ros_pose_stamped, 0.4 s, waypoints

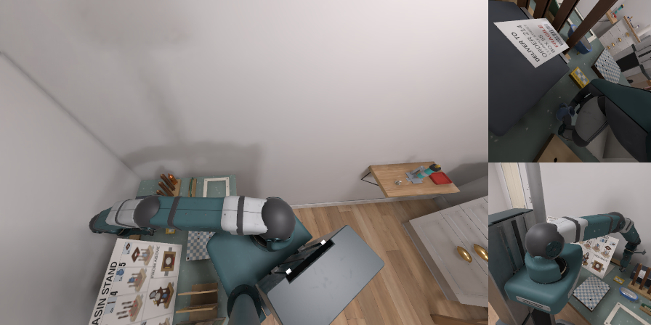R 405 463 18, 1 24 -97, -42 -88 -22, 4, tips 18 32 107, 18 59 109, 7 44 70. Base. Head -32 56. Camera 0 135 908, 48 -30 -83, -53 -85 0
pose: {position: {x: 0.4052, y: 0.4630, z: 0.0181}, orientation: {x: -0.969, y: 0.213, z: 0.021, w: 0.120}}
gripper: {position: 0.0044}
thumb: {thumb_x: 0.0176, thumb_y: 0.0319, thumb_z: 0.1066}
index: {index_x: 0.0180, index_y: 0.0592, index_z: 0.1087}
middle: {middle_x: 0.0066, middle_y: 0.0436, middle_z: 0.0698}
base: {forward: 0.0000, left: 0.0000, turn_left: 0.000}
head: {pan: -0.564, tilt: 0.974}

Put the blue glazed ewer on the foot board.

pose: {position: {x: 0.4052, y: 0.4634, z: 0.0261}, orientation: {x: -0.969, y: 0.214, z: 0.022, w: 0.121}}
gripper: {position: 0.0012}
thumb: {thumb_x: 0.0174, thumb_y: 0.0336, thumb_z: 0.1054}
index: {index_x: 0.0181, index_y: 0.0562, index_z: 0.1070}
middle: {middle_x: 0.0065, middle_y: 0.0435, middle_z: 0.0702}
base: {forward: 0.0001, left: 0.0000, turn_left: 0.000}
